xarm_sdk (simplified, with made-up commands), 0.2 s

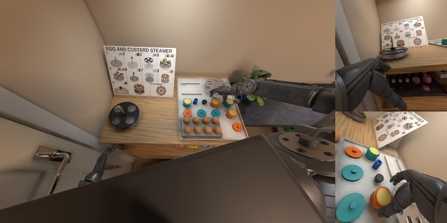R 435 -420 72, 0 0 -100, 87 49 0, 70, tips 12 -2 105, 20 81 105, 5 81 105, -8 33 56, -18 33 50. L 265 216 9, 27 -57 -78, -96 -9 -27, 81, tips 13 10 103, 18 -89 104, 3 -90 105, -11 -90 102, -24 -88 86. Base. Head -15 60. Camera 115 -18 632, 48 -13 -87, -26 -97 0
right.set_servo_cartesian([434.5, -420.2, 71.9, -180.0, -0.1, 119.2])
right.set_gripper_position(740)
right.move_thumb(12.1, -2.2, 104.5)
right.move_index(20.0, 80.6, 105.1)
right.move_middle(5.5, 80.5, 105.3)
right.move_ring(-8.4, 33.4, 55.9)
right.move_little(-17.7, 32.6, 49.9)
left.set_servo_cartesian([264.5, 216.2, 8.7, -161.1, -34.9, -95.8])
left.set_gripper_position(850)
left.move_thumb(12.6, 10.4, 103.3)
left.move_index(17.7, -89.0, 104.3)
left.move_middle(3.3, -89.5, 105.2)
left.move_ring(-10.5, -90.1, 102.1)
left.move_little(-23.7, -87.9, 85.7)
base.move(0.0, 0.0, 0.0)
head.move(-14.9, 60.0)

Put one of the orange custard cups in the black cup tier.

right.set_servo_cartesian([432.8, -421.5, 51.0, -179.9, 0.0, 119.2])
right.set_gripper_position(723)
right.move_thumb(12.1, -0.6, 104.5)
right.move_index(19.9, 78.7, 105.1)
right.move_middle(5.5, 79.1, 105.3)
right.move_ring(-8.4, 33.5, 55.9)
right.move_little(-17.5, 32.5, 49.9)
left.set_servo_cartesian([264.7, 216.2, 8.6, -161.1, -35.0, -95.7])
base.move(-0.2, 0.1, 0.0)
